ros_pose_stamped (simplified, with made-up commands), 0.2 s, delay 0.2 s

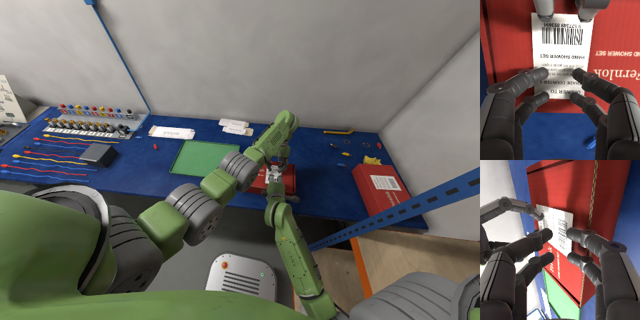R 476 -68 105, 79 2 -61, -61 -1 -79, 16, tips 18 -16 146, 18 16 147, -18 17 146, -18 -16 147. L 572 -69 95, -19 -1 -98, -2 100 0, 29, tips 18 23 147, 18 -23 147, -18 -22 147, -18 22 147. Base. Head 11 54. Camera 102 14 763, 58 12 -81, 20 -98 0
right_pose: {position: {x: 0.4765, y: -0.0680, z: 0.1053}, orientation: {x: -0.642, y: 0.628, z: -0.306, w: 0.315}}
right_gripper: {position: 0.0161}
right_thumb: {thumb_x: 0.0183, thumb_y: -0.0163, thumb_z: 0.1464}
right_index: {index_x: 0.0184, index_y: 0.0158, index_z: 0.1465}
right_middle: {middle_x: -0.0184, middle_y: 0.0175, middle_z: 0.1462}
right_ring: {ring_x: -0.0184, ring_y: -0.0161, ring_z: 0.1467}
left_pose: {position: {x: 0.5720, y: -0.0690, z: 0.0945}, orientation: {x: 0.011, y: -0.995, z: 0.002, w: 0.098}}
left_gripper: {position: 0.0292}
left_thumb: {thumb_x: 0.0185, thumb_y: 0.0227, thumb_z: 0.1465}
left_index: {index_x: 0.0184, index_y: -0.0225, index_z: 0.1466}
left_middle: {middle_x: -0.0184, middle_y: -0.0225, middle_z: 0.1466}
left_ring: {ring_x: -0.0184, ring_y: 0.0221, ring_z: 0.1466}
base: {forward: 0.0000, left: 0.0000, turn_left: 0.000}
head: {pan: 0.200, tilt: 0.940}

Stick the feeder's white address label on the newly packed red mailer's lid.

right_pose: {position: {x: 0.4484, y: -0.0688, z: 0.1044}, orientation: {x: -0.639, y: 0.623, z: -0.315, w: 0.323}}
right_gripper: {position: 0.0162}
right_thumb: {thumb_x: 0.0183, thumb_y: -0.0164, thumb_z: 0.1464}
right_index: {index_x: 0.0184, index_y: 0.0159, index_z: 0.1465}
right_middle: {middle_x: -0.0184, middle_y: 0.0170, middle_z: 0.1460}
right_ring: {ring_x: -0.0184, ring_y: -0.0162, ring_z: 0.1466}
left_pose: {position: {x: 0.5681, y: -0.0675, z: 0.0850}, orientation: {x: 0.009, y: -0.994, z: 0.001, w: 0.107}}
left_gripper: {position: 0.0295}
left_thumb: {thumb_x: 0.0185, thumb_y: 0.0229, thumb_z: 0.1466}
left_index: {index_x: 0.0184, index_y: -0.0228, index_z: 0.1467}
left_middle: {middle_x: -0.0184, middle_y: -0.0284, middle_z: 0.1476}
left_ring: {ring_x: -0.0184, ring_y: 0.0236, ring_z: 0.1480}
